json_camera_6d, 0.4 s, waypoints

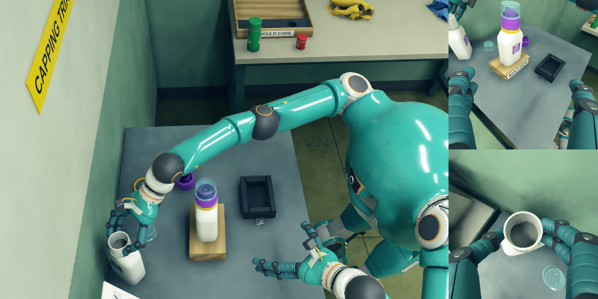R -254 225 1083, -53 78 33, -59 -62 51, 45, tips 0 -31 145, 12 31 147, -12 30 147. L 136 221 1009, -54 -22 81, 76 -53 37, 126, tips 0 75 145, 12 -74 147, -12 -74 147. Camera 1939, 1 -64 -76
{"right": {"position": [-0.254, 0.225, 1.083], "rotation": [-0.604, -0.079, -0.793, -0.591, -0.623, 0.513], "gripper": 0.045, "thumb": [0.000, -0.031, 0.145], "index": [0.012, 0.031, 0.147], "middle": [-0.012, 0.030, 0.147]}, "left": {"position": [0.136, 0.221, 1.009], "rotation": [-0.350, -0.821, -0.452, 0.765, -0.529, 0.368], "gripper": 0.126, "thumb": [0.000, 0.075, 0.145], "index": [0.012, -0.074, 0.147], "middle": [-0.012, -0.074, 0.147]}}

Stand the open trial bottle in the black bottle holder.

{"right": {"position": [-0.249, 0.211, 1.076], "rotation": [-0.604, -0.079, -0.793, -0.591, -0.623, 0.513], "gripper": 0.029, "thumb": [0.000, -0.018, 0.142], "index": [0.012, 0.019, 0.145], "middle": [-0.012, 0.019, 0.145]}, "left": {"position": [0.136, 0.221, 1.009], "rotation": [-0.350, -0.821, -0.452, 0.765, -0.528, 0.368], "gripper": 0.126, "thumb": [0.000, 0.075, 0.145], "index": [0.012, -0.074, 0.147], "middle": [-0.012, -0.074, 0.147]}}
